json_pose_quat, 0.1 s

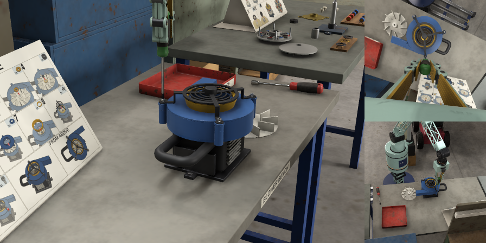R 828 -51 316, 1 0 -100, 26 97 0, 30. Base. Camera 818 1106 603, -3 -92 -40, -100 3 0
{"arm": {"position": [0.828, -0.051, 0.316], "rotation": [0.003, 0.131, 0.991, 0.001], "gripper": 0.030}, "base": [0.000, 0.000, 0.000]}

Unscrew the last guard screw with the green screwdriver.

{"arm": {"position": [0.828, -0.051, 0.315], "rotation": [-0.001, 0.133, 0.991, -0.001], "gripper": 0.000}}
